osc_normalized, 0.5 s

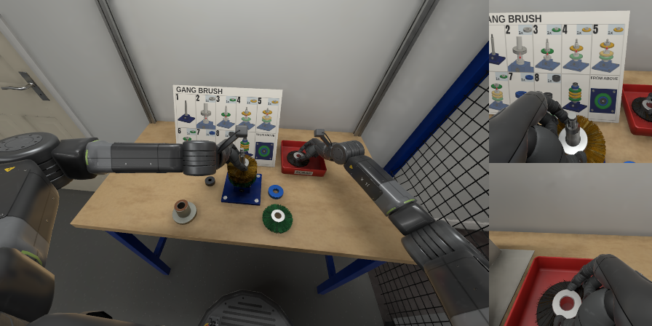R 662 -149 31, 12 58 -80, 98 -20 0, 23, tips 16 20 124, 15 71 125, 6 45 63, -10 43 56, -22 42 51. L 483 71 147, 22 -51 -83, -91 -41 0, 23, tips 16 -21 124, 15 -73 125, 7 -45 62, -10 -43 56, -22 -42 51. Base. Head 7 46. Camera 81 10 575, 68 9 -73, 13 -99 0

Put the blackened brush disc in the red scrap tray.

[0.001, 0.001, 0.006, 0.000, 0.000, 0.000, 0.44, -0.013, -0.160, 0.038, -0.018, 0.163, 0.040, 0.000, 0.000, 0.000, 0.000, 0.000, 0.000, 0.000, 0.000, 0.000, 0.001, -0.003, 0.006, 0.000, 0.000, 0.000, 0.44, -0.009, 0.162, 0.037, -0.014, -0.152, 0.037, 0.000, 0.000, 0.000, 0.000, 0.000, 0.000, 0.000, 0.000, 0.000, 0.000, 0.000, 0.000, 0.000, 0.000]
